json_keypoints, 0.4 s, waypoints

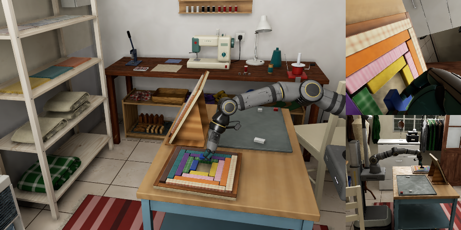R 652 127 58, 39 -29 -87, 9 96 -28, 10, tips 13 24 104, 13 54 105, 6 38 53. Base. Camera 539 1178 702, 21 -89 -40, -98 -21 -3
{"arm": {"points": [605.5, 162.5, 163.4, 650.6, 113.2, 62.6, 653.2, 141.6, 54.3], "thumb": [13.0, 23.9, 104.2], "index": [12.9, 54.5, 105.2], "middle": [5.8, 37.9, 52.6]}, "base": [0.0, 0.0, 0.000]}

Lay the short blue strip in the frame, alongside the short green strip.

{"arm": {"points": [606.5, 172.6, 156.3, 653.7, 128.5, 54.7, 654.9, 147.6, 48.9], "thumb": [14.0, 37.2, 100.4], "index": [15.0, 41.5, 101.2], "middle": [5.8, 37.4, 53.2]}, "base": [0.0, 0.2, 0.000]}
